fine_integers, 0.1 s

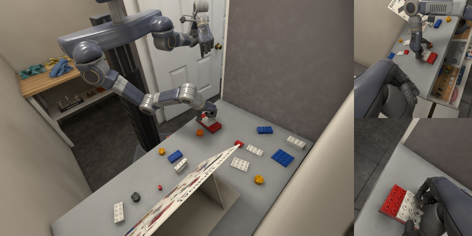R 468 93 44, -2 -5 -100, 20 98 -6, 27, tips 16 18 107, 16 77 108, 6 44 74, -10 41 66, -21 39 59. L 282 301 261, 1 0 -100, -77 64 0, 0, tips 21 -44 80, 17 -48 125, 6 -43 75, -10 -41 66, -23 -38 59. Base. Camera 876 -396 651, -59 45 -67, 69 72 -13
46764,9344,4435,-3148,-31094,862,2748,1599,1786,10661,1594,7682,10819,639,4387,7407,-1000,4054,6565,-2112,3927,5946,28209,30134,26065,-13287,28410,-32,0,2096,-4385,8029,1710,-4833,12467,610,-4347,7467,-1041,-4064,6580,-2256,-3840,5938,0,0,0

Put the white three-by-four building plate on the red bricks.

47092,9216,4771,-3626,-31062,840,2691,1596,1852,10666,1579,7570,10751,640,4388,7419,-1003,4053,6570,-2074,3929,5957,28243,30149,26032,-13287,28412,-32,0,2177,-4470,8068,1692,-4829,12500,605,-4323,7478,-1040,-4039,6605,-2250,-3841,5929,5,-14,-2
